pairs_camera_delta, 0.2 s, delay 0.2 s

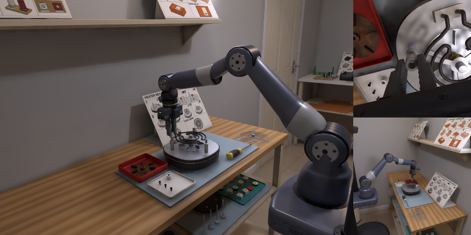R -23 65 1125, 5 95 32, 70 -26 67, 19. Base. Camera 571, -5 -95 -31

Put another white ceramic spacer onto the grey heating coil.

position x=+1 y=+10 z=+3 rotation rx=+0.0 ry=+0.0 rz=+0.1 grip=-19 | base forward=+0 left=+0 turn_left=+0.0
